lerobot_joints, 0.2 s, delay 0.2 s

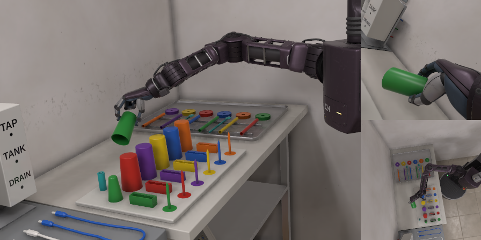R joints 103 57 -111 91 40 -46 78, 648 -317 143, 38 -3 -92, 89 -27 38, 43, tips 13 8 105, 20 64 105, 6 63 105, -8 35 48, -18 35 43. Torso joints 568. Base. Camera 734 1110 555, -17 -94 -29, -98 20 -9
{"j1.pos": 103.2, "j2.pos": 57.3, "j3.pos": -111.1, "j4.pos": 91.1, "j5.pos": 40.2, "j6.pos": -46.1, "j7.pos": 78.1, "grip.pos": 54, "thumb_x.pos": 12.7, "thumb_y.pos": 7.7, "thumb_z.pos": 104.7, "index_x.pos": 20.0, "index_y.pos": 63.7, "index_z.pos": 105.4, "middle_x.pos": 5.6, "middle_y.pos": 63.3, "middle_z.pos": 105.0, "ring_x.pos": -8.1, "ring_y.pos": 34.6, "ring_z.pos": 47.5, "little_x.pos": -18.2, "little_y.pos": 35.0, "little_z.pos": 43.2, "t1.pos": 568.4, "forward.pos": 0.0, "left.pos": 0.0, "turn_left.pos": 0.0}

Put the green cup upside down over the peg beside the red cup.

{"j1.pos": 111.0, "j2.pos": 40.4, "j3.pos": -113.4, "j4.pos": 86.1, "j5.pos": 49.2, "j6.pos": -58.8, "j7.pos": 64.1, "grip.pos": 35, "thumb_x.pos": 13.5, "thumb_y.pos": 22.1, "thumb_z.pos": 103.6, "index_x.pos": 19.7, "index_y.pos": 55.6, "index_z.pos": 104.3, "middle_x.pos": 4.6, "middle_y.pos": 57.2, "middle_z.pos": 104.0, "ring_x.pos": -8.6, "ring_y.pos": 35.5, "ring_z.pos": 47.1, "little_x.pos": -18.1, "little_y.pos": 35.3, "little_z.pos": 42.8, "t1.pos": 568.5, "forward.pos": 0.0, "left.pos": -0.1, "turn_left.pos": 0.0}
